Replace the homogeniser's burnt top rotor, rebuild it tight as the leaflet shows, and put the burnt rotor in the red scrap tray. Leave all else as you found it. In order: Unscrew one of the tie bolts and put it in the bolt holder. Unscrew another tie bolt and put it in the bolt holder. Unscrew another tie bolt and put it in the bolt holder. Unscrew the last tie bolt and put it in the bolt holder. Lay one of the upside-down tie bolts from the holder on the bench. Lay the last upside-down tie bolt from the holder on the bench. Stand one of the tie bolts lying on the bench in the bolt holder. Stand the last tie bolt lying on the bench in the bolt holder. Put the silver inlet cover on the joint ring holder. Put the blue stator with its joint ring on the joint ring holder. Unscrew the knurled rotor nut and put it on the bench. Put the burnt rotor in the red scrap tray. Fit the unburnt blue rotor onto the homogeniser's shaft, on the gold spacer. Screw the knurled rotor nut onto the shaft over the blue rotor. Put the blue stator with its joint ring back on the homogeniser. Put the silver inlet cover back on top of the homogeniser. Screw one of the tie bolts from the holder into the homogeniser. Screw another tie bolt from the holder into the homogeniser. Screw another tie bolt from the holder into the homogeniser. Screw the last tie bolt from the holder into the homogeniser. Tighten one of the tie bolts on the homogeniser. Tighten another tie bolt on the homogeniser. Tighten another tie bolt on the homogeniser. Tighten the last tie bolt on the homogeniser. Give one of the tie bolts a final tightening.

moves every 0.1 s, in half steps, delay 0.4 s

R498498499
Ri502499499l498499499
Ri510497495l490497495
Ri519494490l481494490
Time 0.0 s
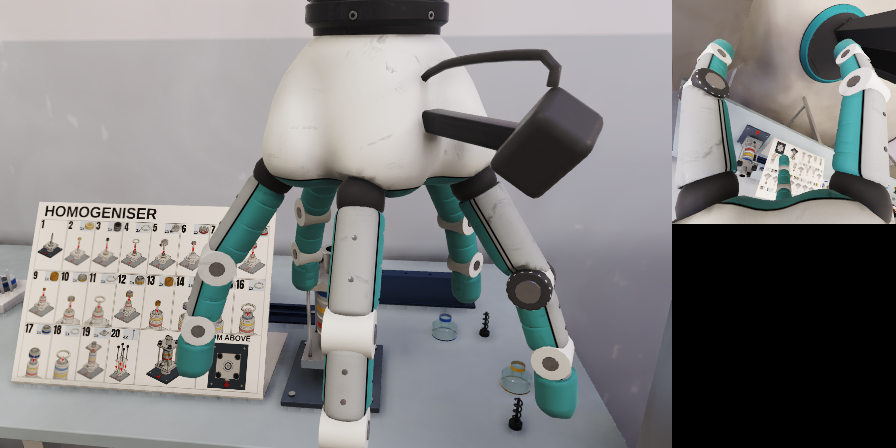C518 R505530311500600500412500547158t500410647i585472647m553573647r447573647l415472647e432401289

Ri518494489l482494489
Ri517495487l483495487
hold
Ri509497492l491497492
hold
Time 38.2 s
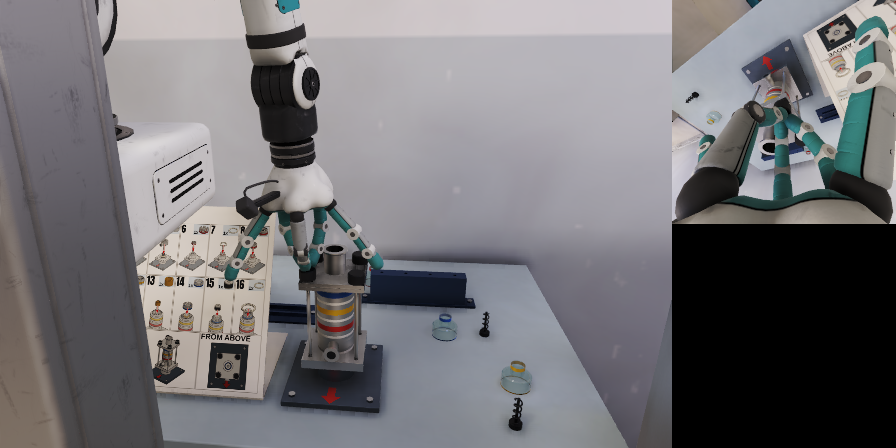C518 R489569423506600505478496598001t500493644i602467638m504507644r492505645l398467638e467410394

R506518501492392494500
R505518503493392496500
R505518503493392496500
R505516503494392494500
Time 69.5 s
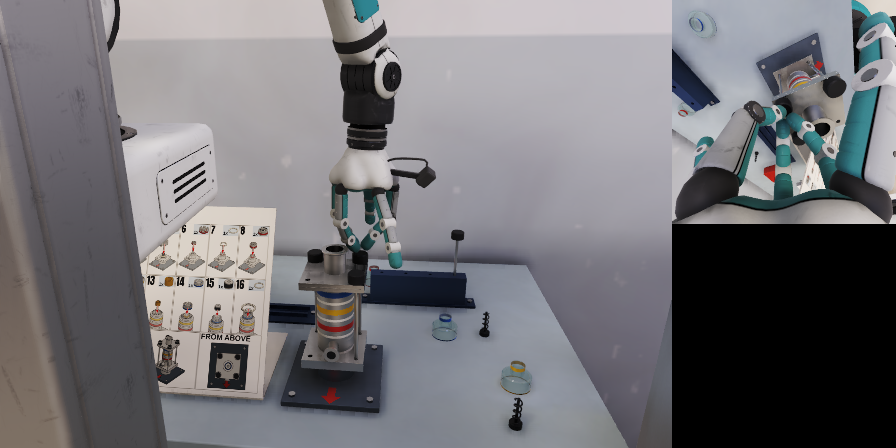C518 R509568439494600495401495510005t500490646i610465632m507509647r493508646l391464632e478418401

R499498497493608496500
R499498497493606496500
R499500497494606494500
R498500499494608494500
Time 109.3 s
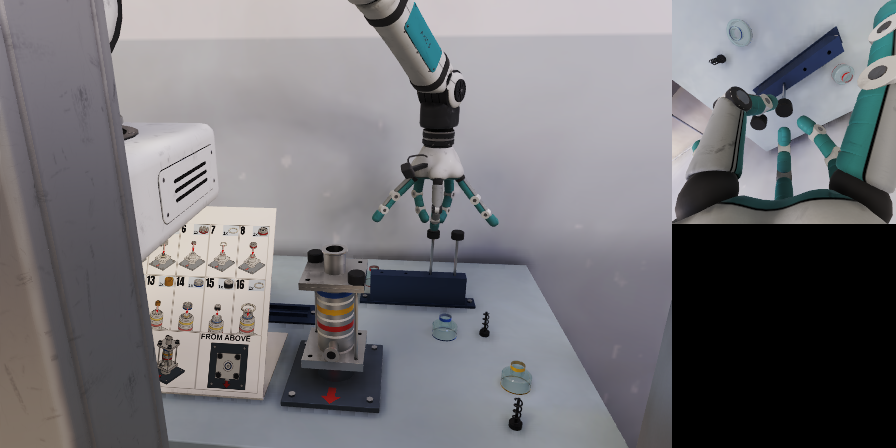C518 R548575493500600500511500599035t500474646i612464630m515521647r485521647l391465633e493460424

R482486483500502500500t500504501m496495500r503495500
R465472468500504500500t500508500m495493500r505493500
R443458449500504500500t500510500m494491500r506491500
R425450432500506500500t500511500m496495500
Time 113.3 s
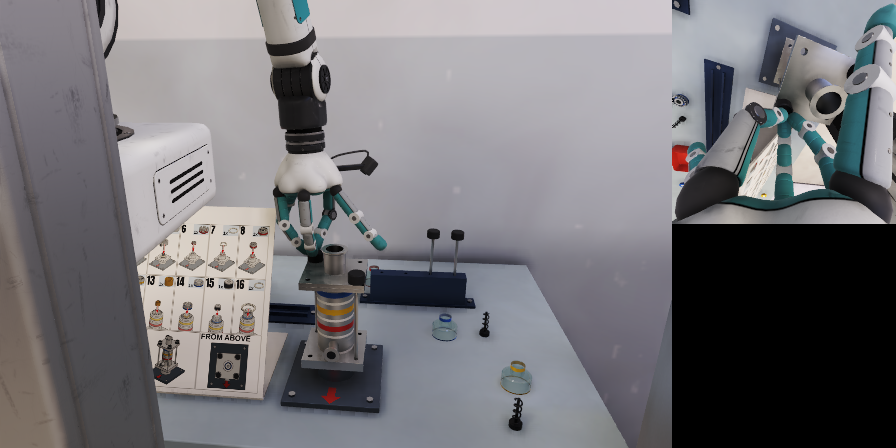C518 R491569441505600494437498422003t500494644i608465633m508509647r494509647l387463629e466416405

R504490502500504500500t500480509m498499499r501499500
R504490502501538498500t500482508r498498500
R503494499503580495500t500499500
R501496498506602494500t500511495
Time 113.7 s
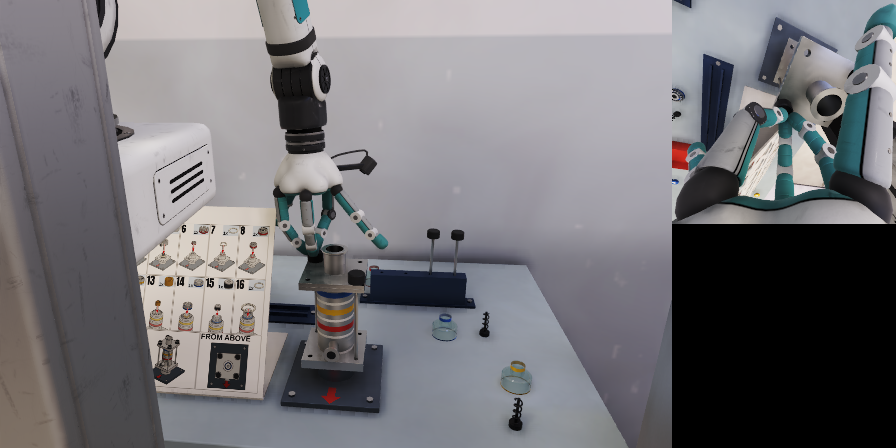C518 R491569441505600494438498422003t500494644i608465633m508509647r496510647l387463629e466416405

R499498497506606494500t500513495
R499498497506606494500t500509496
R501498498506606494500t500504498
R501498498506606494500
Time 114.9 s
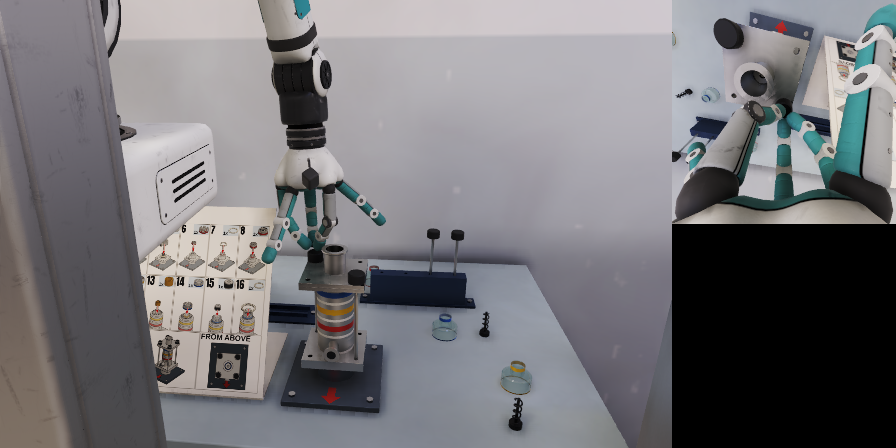C518 R491568441505600494442508581006t500490647i608465633m508508647r493509647l387463629e466415404

R499520497501520498500
R499516497498466504500
R498514495494420506500m498501500
R498514495494398506500
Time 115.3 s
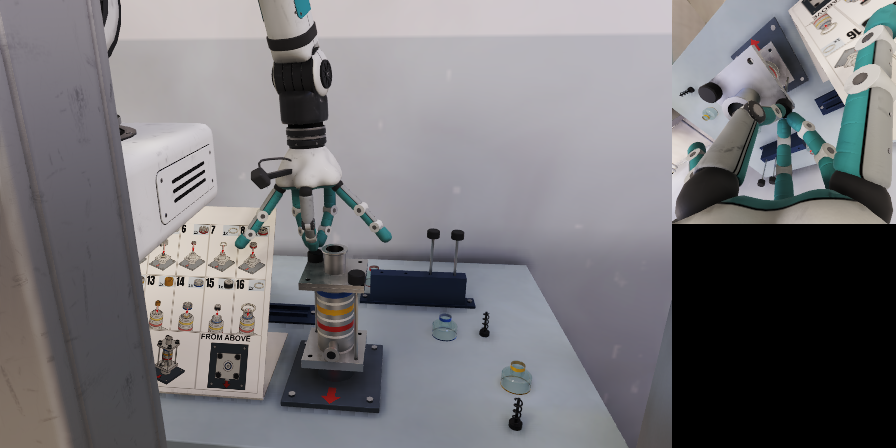C518 R491568441505600494523505597006t500490647i608465633m508508647r493509647l387463629e466415404

R499514493494392508500t500499501
R501512494494392508500
R501512494494392508500m499501501r503503501
R501512494494392506500t500498501
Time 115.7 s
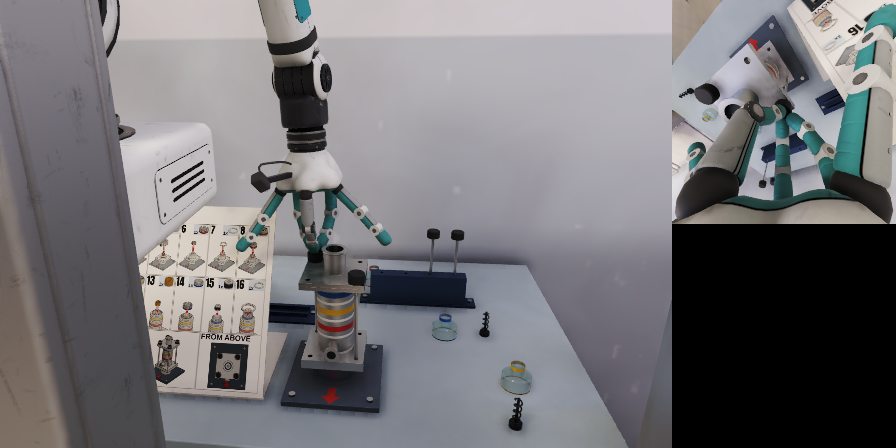C518 R491569442505600494490506599004t500490646i608465633m507508646r492507646l387463629e466416405

R501512494494392506500m498501500r503504501
R501512494494390506500r503504502
R503512495493390505500t500497502m497500499
R503512495493392505500
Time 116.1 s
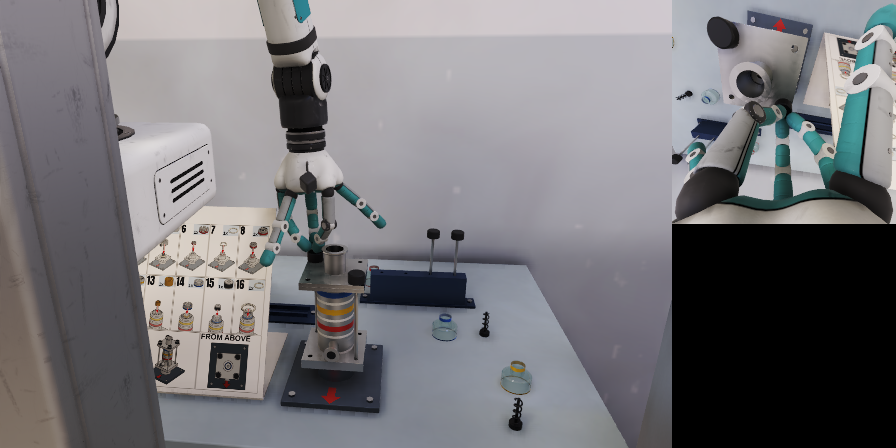C518 R491569442505600495423507563004t500491646i608465633m507509647r493507646l387463629e466416405

R503514495494392508500t500496503m496499499r502504502
R505514496494392508500m495498498
R504514497494396506500t500495503
R504514497495430504500t500494503m495496497r502504501
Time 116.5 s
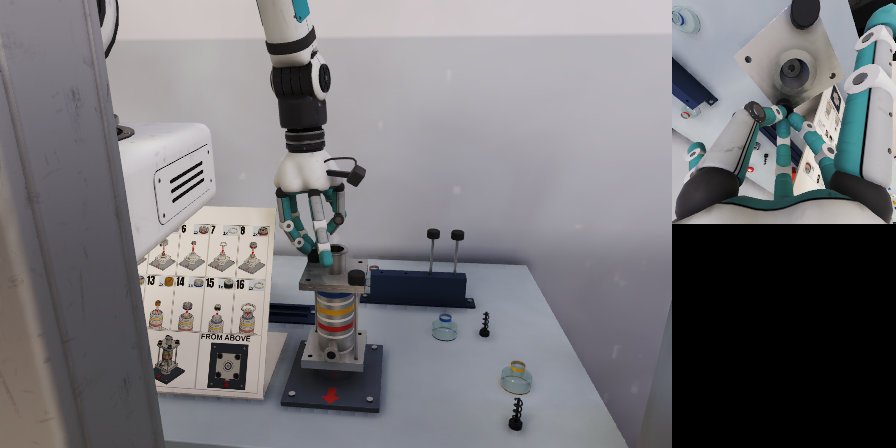C518 R491569442505600495401505490005t500491646i608465633m508510648r494508646l387463629e466415405

R504514497497472501500t500493503
Rt500492503m495495497r502503501
Rm495494496r501499499
Rt500491504m495494496r500498499
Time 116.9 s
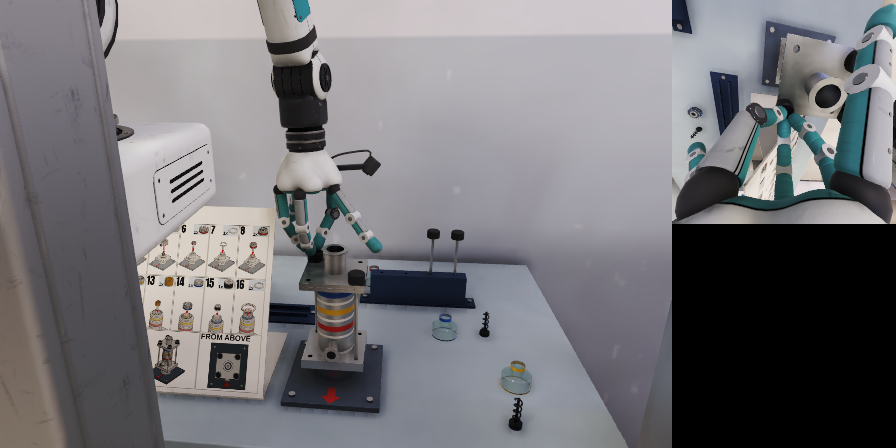C518 R491569441505600495429499430005t500493646i608465633m508511648r494509647l387463629e466415405

R503502499t500491505m495493496
R503492499500504500500t500490505
R504490500503538499500m497495497
R501494498505578496500t500499500m500501500
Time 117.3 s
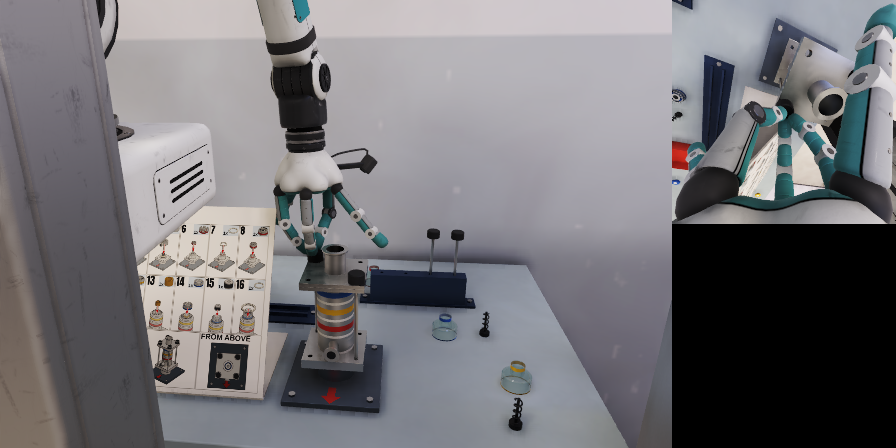C518 R491569441505600494437498422006t500492645i608465633m507511648r494510647l387463629e466416405

R499496497506600494500t500505498m501502501
R499498497504604493500t500506498
R501498498504606493500t500505498
R501500498506606494500
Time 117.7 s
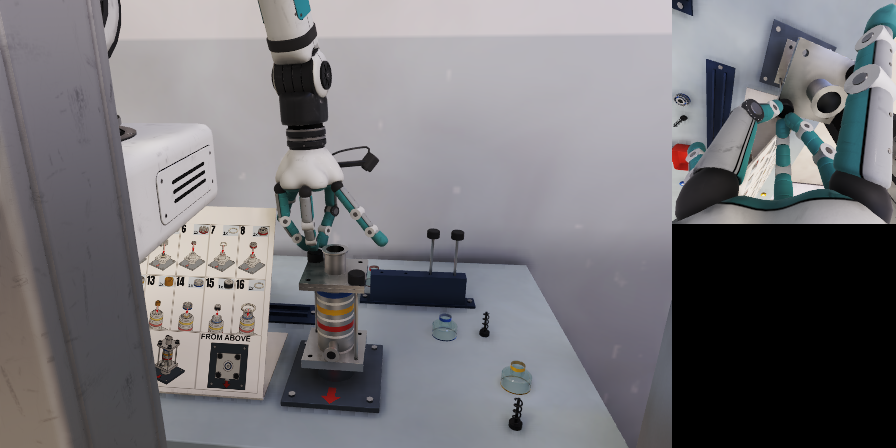C518 R491568441504600494423500436008t500483650i608465633m505506646r492508647l387463629e466415404

R499500497506606494500
R500498496506606494500
R501498498506606494500
R501498498506606494500
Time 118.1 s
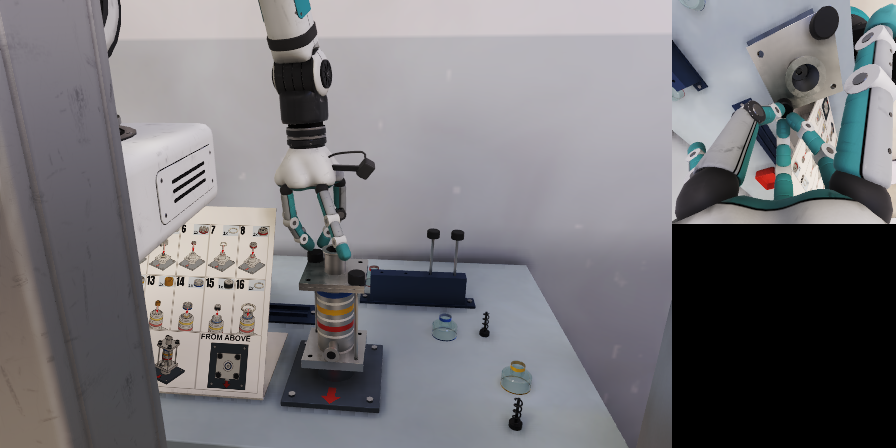C518 R491567441505600494400505507006t500489647i608465633m507508647r493509647l387463629e466415404

R499500497504606493500
R499500497504606493500
R501500498506604494500
R501500498506600494500
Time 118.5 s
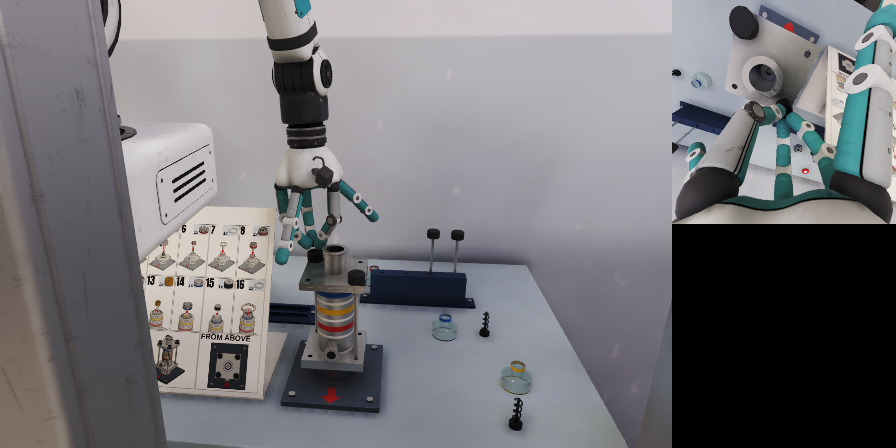C518 R491567441505600494435507576005t500490647i608465633m507508647r493509647l387463629e466415404

R499508497505566496500
R499520497501522498500
R499516497498466504500
R500514496494420506500
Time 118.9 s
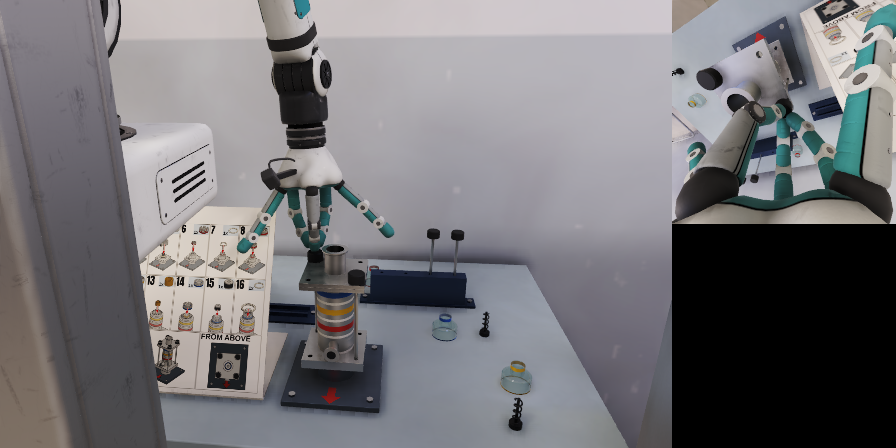C518 R491568441505600494507506600005t500490647i608465633m507508647r493509647l387463629e466415404

R501514494494398506500m500503501r503502500
R501514494494392506500r503502500
R501512494494390506500t500498501
R503512495494390506500m502503503r503500500
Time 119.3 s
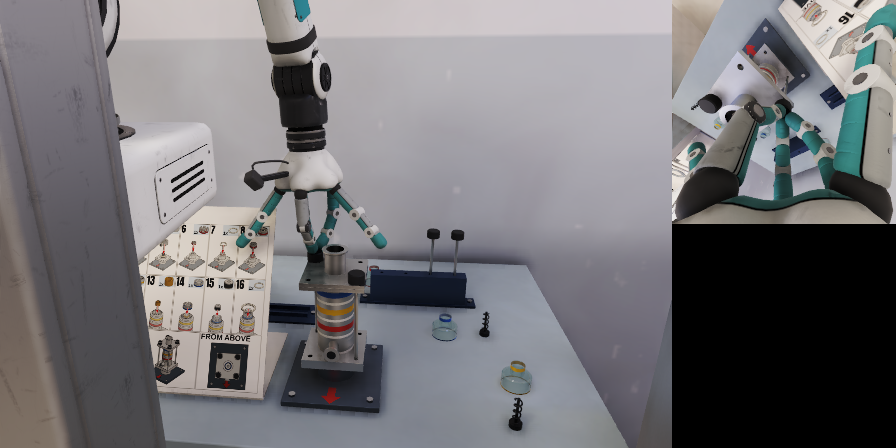C518 R491569442505600494509505599004t500490646i608465633m506506646r492507646l387463629e466416405

R502512496494392508500t500497502
R502512496494392508500t500496502m503504504r502500500
R504512497494392506500
R504512497494392506500m504505504
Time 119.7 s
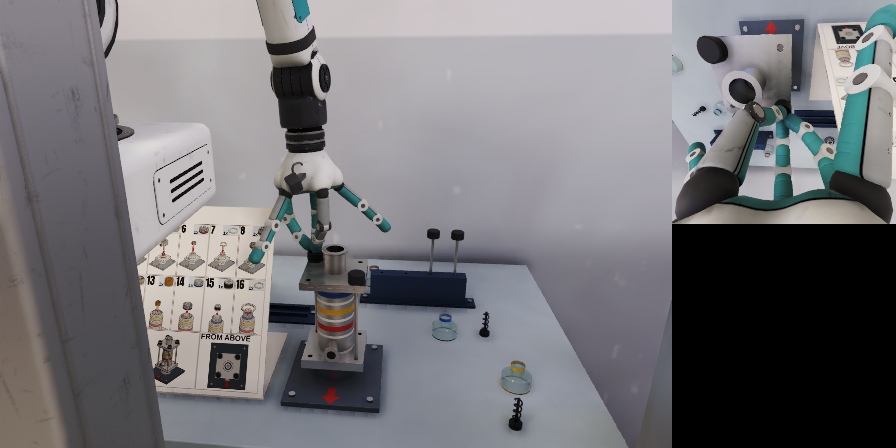C518 R491569441505600495436507577003t500492645i608465633m504507645r492508647l387463629e466415405

R504512497494392506500t500495502
R504514497494392506500m505506504
R503514499494392506500t500495503
R503512499494396506500t500494504m506506505
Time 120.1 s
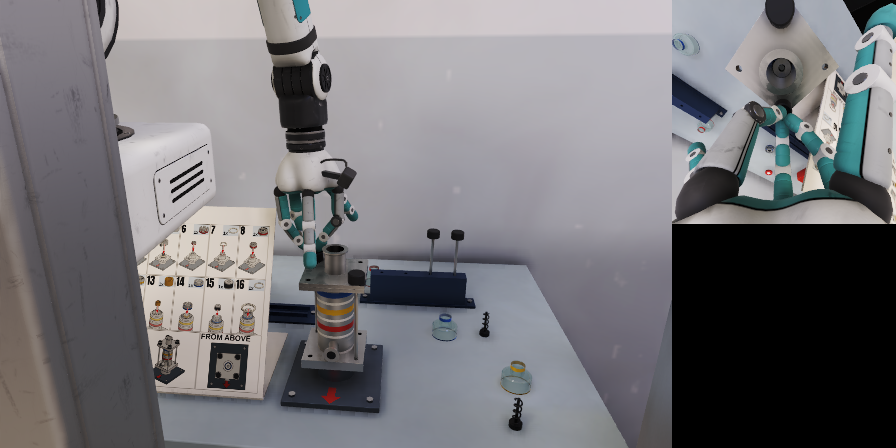C518 R491569441505600494401505510003t500491646i608465633m504507645r491508647l387463629e466416405

R503512499498430504500m506506505
R503514499499470502500t500492504m507505505
hold
R502514501t500491505
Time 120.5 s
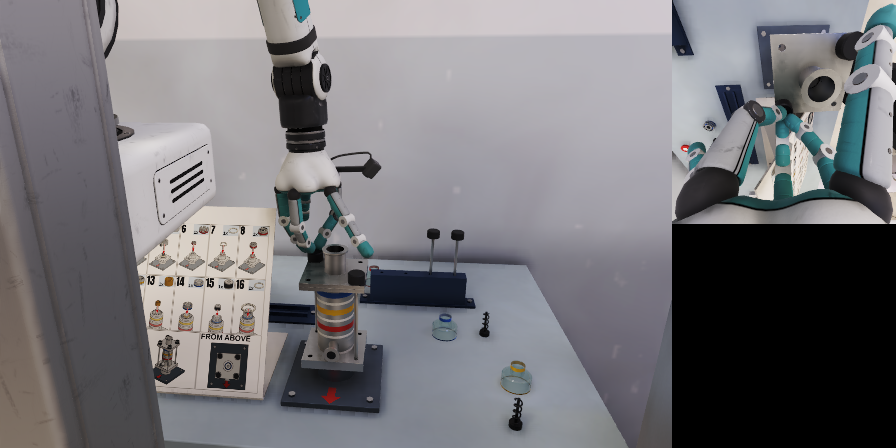C518 R491569441505600494422500437003t500492645i608465633m504508646r491509648l387463629e466416405

R502512501t500491505m508506505
R502502501t500490505m509506505
R502492501500504500500
R503492499502538496500t500491504
